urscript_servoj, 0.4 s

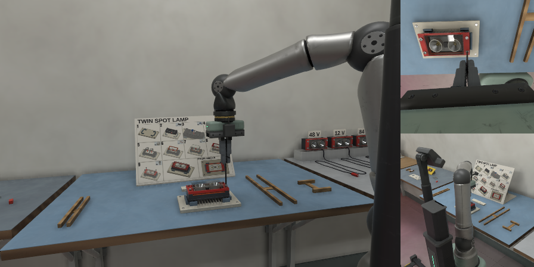R joints -24 5 21 101 -2 75 -139, 343 295 146, 0 0 -100, 8 -100 0, 4. Torso joints 279. Base. Camera -338 483 318, 98 -16 -13, -16 -99 -3
servoj([-0.4222, 0.0796, 0.3743, 1.7592, -0.0336, 1.3103, -2.4226])
rq_move(247)
set_torso([0.279])
set_base([0.000, 0.000, 0.0000])

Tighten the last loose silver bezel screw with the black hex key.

servoj([-0.4142, 0.0830, 0.3833, 1.7752, -0.0355, 1.2918, -2.5993])
rq_move(255)
